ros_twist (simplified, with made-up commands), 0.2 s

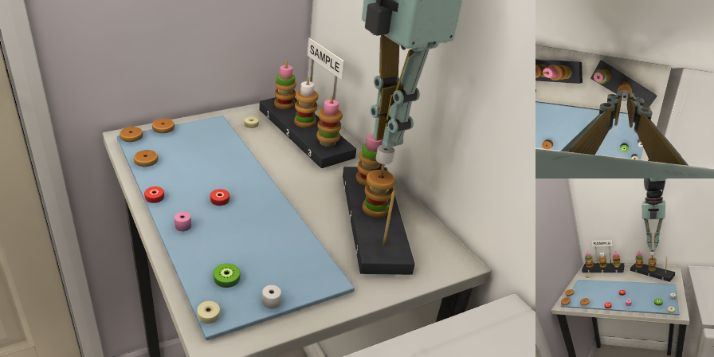R 332 -877 189, 0 0 -100, -100 2 0, 14. Camera -300 -356 659, 73 -36 -58, -42 -91 2

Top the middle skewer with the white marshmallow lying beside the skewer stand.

twist: {linear: {x: 0.000, y: 0.001, z: -0.060}, angular: {x: 0.00, y: 0.00, z: 0.00}}
gripper: {position: 0.014}
